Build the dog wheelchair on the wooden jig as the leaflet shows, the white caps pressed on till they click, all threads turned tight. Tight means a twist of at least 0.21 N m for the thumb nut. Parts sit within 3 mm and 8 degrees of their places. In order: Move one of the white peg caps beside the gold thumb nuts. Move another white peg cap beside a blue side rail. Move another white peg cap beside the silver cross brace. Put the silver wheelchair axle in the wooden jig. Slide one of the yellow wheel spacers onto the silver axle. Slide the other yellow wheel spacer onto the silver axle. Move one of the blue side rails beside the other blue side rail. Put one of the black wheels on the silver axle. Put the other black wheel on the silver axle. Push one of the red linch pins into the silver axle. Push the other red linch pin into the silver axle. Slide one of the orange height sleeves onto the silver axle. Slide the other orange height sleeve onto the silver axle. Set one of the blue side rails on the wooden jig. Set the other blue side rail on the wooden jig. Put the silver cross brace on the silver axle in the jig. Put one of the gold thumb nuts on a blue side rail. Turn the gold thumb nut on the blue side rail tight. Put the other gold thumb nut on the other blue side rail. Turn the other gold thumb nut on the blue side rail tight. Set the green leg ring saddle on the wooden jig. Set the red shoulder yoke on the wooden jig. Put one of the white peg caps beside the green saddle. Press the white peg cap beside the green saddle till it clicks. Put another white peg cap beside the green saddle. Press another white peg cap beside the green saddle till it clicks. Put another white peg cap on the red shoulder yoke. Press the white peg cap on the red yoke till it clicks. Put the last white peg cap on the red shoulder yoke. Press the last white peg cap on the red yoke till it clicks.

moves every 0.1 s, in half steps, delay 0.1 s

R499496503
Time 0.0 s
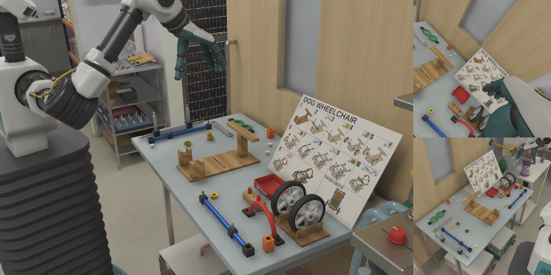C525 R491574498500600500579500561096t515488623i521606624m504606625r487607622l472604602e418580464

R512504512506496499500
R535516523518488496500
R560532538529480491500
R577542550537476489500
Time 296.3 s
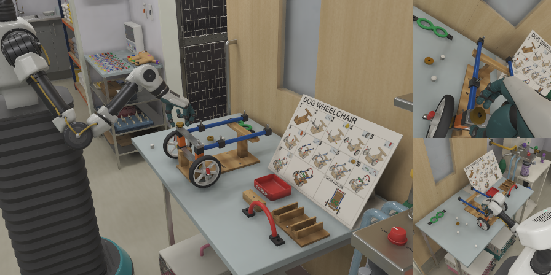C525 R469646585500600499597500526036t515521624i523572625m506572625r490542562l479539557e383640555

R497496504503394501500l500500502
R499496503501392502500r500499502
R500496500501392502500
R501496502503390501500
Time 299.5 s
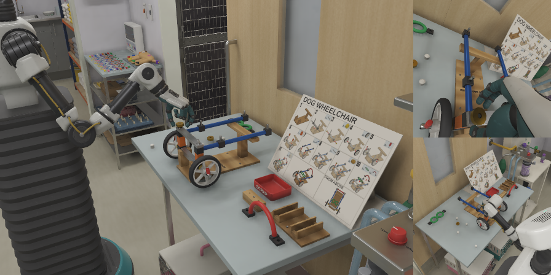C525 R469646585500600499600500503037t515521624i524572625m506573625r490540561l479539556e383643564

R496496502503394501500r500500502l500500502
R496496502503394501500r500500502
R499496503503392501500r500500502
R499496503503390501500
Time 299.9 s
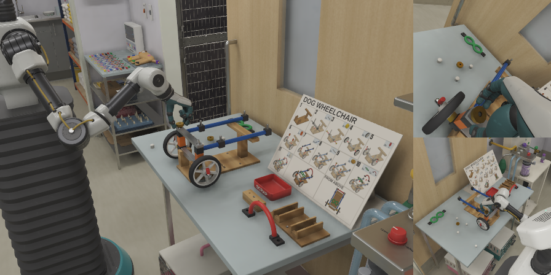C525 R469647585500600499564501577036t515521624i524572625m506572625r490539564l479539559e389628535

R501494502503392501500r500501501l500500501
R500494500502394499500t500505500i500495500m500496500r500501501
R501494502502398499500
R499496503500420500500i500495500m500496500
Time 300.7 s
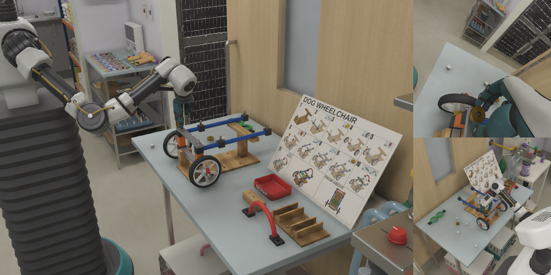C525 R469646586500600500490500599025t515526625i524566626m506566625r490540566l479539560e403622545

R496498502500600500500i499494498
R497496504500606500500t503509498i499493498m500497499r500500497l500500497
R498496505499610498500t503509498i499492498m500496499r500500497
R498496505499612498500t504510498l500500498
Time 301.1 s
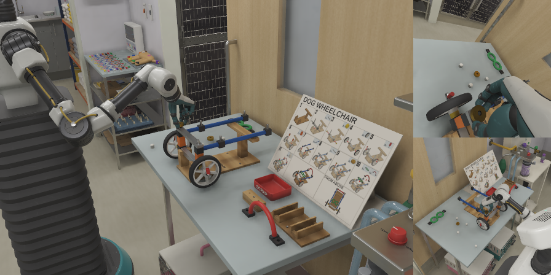C525 R469646585499600500556501583022t514529624i524566625m506565624r490540562l479539556e391625534

R498496505499610498500i499492498r500500497l501501498
R500496504499608498500
R500496504499606498500t504511497r500501497l500501498
R500496504500606500500
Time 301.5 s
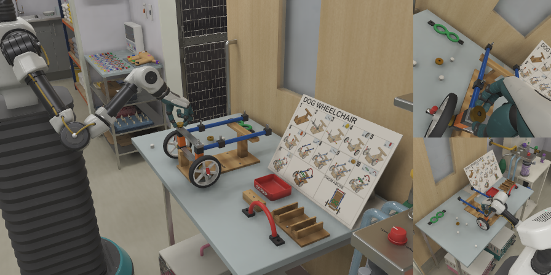C525 R469646585500600500597500523021t514528624i524565625m506564624r490540559l479540554e384638548

R499496503498610501500i499494499m500498500l500500498
R499496503498614501500
R497496504496610502500t505510498r499501499l500501498
R499498503496602502500t504509498l500501499
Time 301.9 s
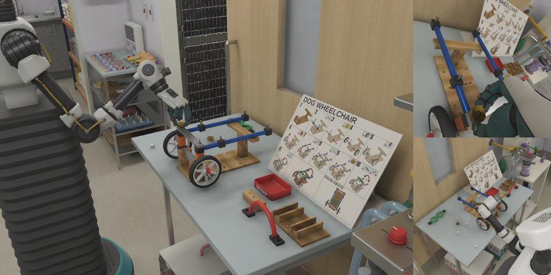C525 R469646585500600501581500442021t514528624i524565626m506564624r490541557l479541552e384642581

R499496503498572501500t504508498m500499499
R499496503498534501500t504507499i499495499r500502499
Ri499496499m500501500
Rt504507499
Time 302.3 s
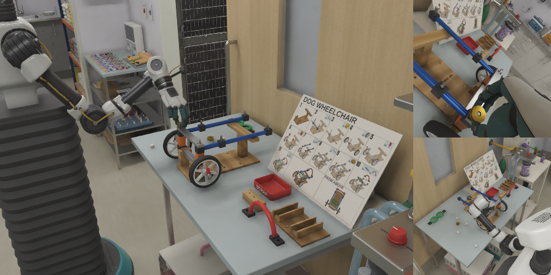C525 R469646585500600500559500419022t515527624i524565626m506564624r490542556l478541551e388639588

hold
R496496502500496500500t502505499i499497499m500499500
R498498501500486500500t500501500i500499500
R498498501500470500500t500498500i500501500m500501500
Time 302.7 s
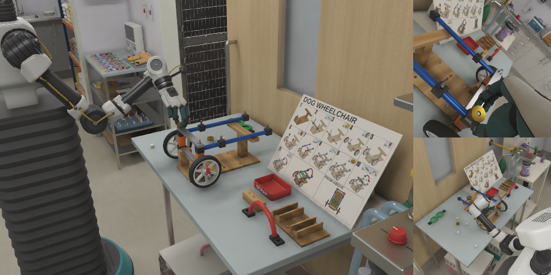C525 R469646585500600500562500421023t515527624i524566626m506564624r490543556l478542551e387639587

R498496501500442500500t500496500i500503500m500504500
R496498502500418500500t500494500i500507500m500507500r500499501l500500501
R496496502500398500500m500508501r500498503l500500503
R496496502500390500500i500504500m500504501r500499503l500499503
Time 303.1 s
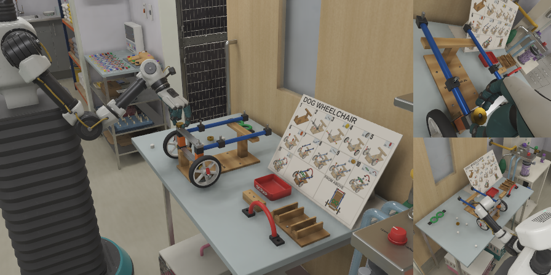C525 R469647585500600500589500453032t515522625i524570626m506569624r490543556l478542551e384642580

R498496501500388500500t500500499r500498506l501498506
R496496502502392499500t500501500r500500504l500499503
R496496502502394499500r500499503l500500503
R496496502502394499500r500500502l500500502
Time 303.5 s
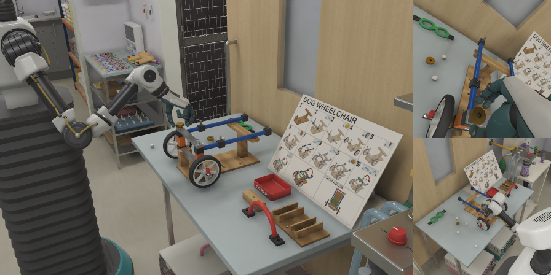C525 R469647585500600499596500527036t515521624i524573626m506572625r490541562l478540557e383640554

R497496504503394501500r500500502
R499496503501392502500i500499500r500500502
R501496502501390502500r500500502l501500501
R501496502503390501500t500502500i500497500m500499500l501499501
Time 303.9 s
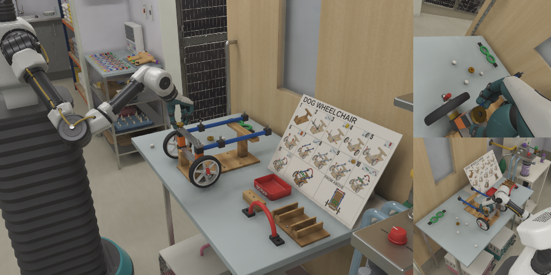C525 R469647585500600499551501586035t515522625i524572626m506572625r490541564l478540558e389628534

R499494503503394501500t500505500i500494500m500495500
R499494503502402499500t500505500i500493500
R497494504502434499500t500505500m500495500
R496496502500482500500t500502499i500498499m499500500
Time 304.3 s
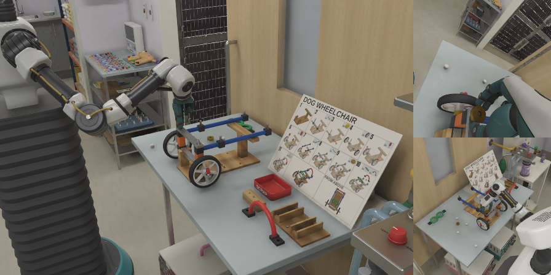C525 R469646586500600500480500598026t516525625i524566626m506567625r490540566l479539559e403621547

R497496499500532500500t500507498i499497498m500499499r500500499l500500499
R496498497500568500500t500509498i499496499m500498499r500500497l501500497
R497496499500592500500
R496496502500602500500i499494499r500500497
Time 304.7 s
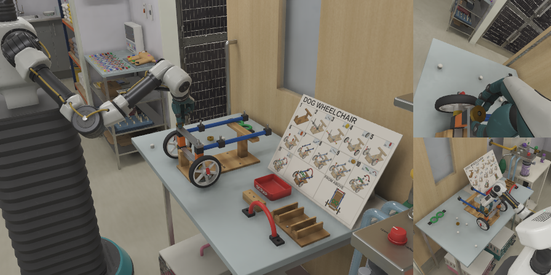C525 R469646585500600500518500598022t514529624i524567626m506565624r490540563l479539557e396623537

R497498504500608500500t503508498i499492498m500497499r500500497l500500497
R497498504499610498500t503510498
R498496505499610498500r500500497
R498496505500610500500t504511497i499492498m500497499r500501497l500501498
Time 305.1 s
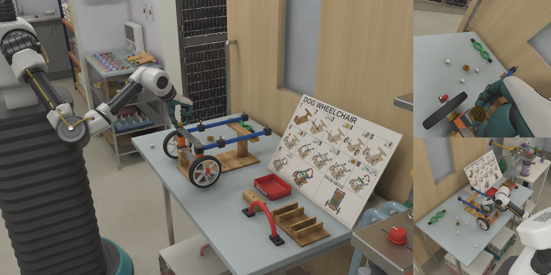C525 R469647585500600500574500567022t514529624i524566626m506564624r490540560l479539555e388628534

R500498504500608500500t504510497l500501498
R500498504500606500500t504509498i499493499m500498500r500501498
R500498504498608501500t504508498r499501498l500501498
R497498504498612501500i499494498
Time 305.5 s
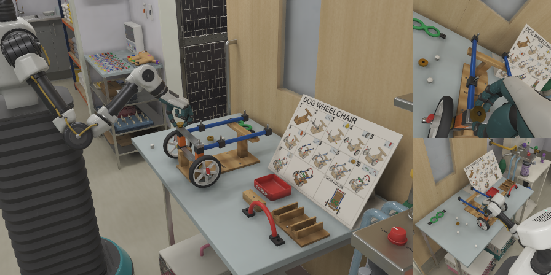C525 R469646585500600501600500499021t514528624i524565626m506564624r490541558l479540552e383641557

R497498504496612502500t504508499m500499500l500501499
R497498504496608502500t504506499i499496499m499500500r500501500l500501500
R499496503498592501500t503504499i499497499m500501500
R499498503498548501500t501502500i500499500m501500500
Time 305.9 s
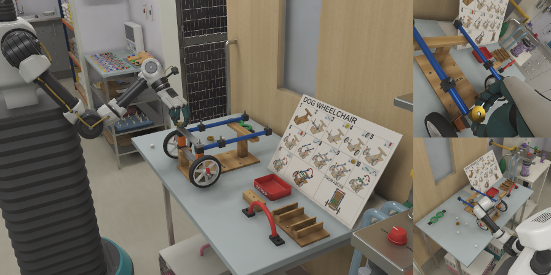C525 R469646585501600500572500431022t514528624i524565626m506564625r490542557l478541551e385642583

R499498503499498503500t500499500i500501500m501501500r500499500l500499500
R498498501499452503500t500498500i500503500m500503500
R496498502500422500500t500496500i500505500m500505500
R496496502500402500500t500495500i500507500m500507501r500499502l501499503
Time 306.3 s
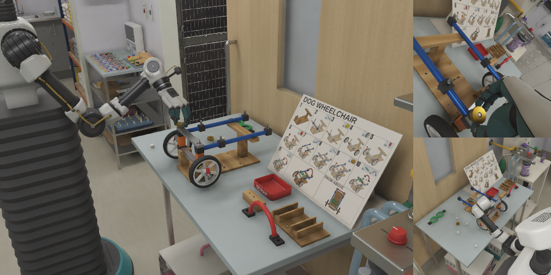C525 R469647585500600500577500436027t514525624i524567626m507566625r490541557l478541551e386641584

R496496502500390500500t501495500i500504500r500499506
R498496501500388500500t501498500
R496496502500390500500t501500500l501499505
R497496504501392502500r500500502
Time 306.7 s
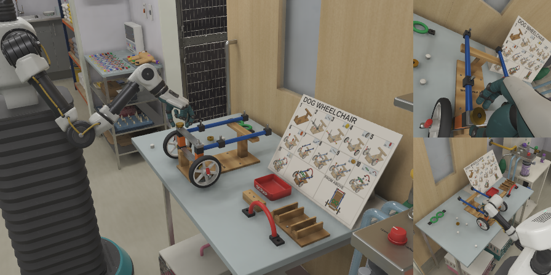C525 R469647585500600499600500505037t515520624i524572626m507572625r490540562l479540555e383643563

R495496504503394501500t500501500r500500502
R497496504503394501500r500500502l500500502
R496496502503392501500r500500502
R498496501503390501500r500500502
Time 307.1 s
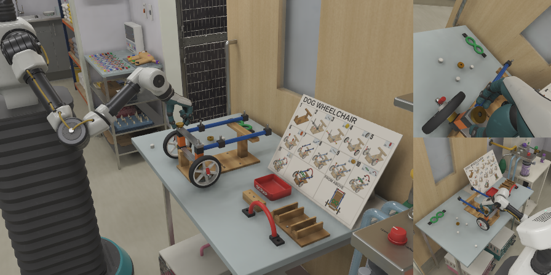C525 R469647585500600499570501571036t515521624i524572626m507572625r490540564l479539559e387631537

R501496502503388501500
R501494502503392501500t500505500i500494500m500494500
R500494504501398502500
R499496503500426500500t500505500i500494500
